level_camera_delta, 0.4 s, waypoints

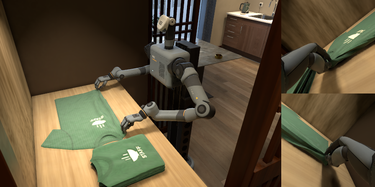R -367 900 1634, -44 87 -21, -79 -49 -38, 0, tips 18 47 120, 25 60 124, 6 60 124, -13 54 121. L -106 901 1090, -44 87 -21, 79 49 38, 0, tips 18 -45 120, 25 -61 124, 6 -61 124, -13 -56 121. Base. Camera 935, 0 50 86, 100 1 0

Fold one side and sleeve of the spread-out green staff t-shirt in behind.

R506505501499500501500t503520489i498481492m500491496r500500500 L505505503500500501500t503479489i499517493m500508497r500499500
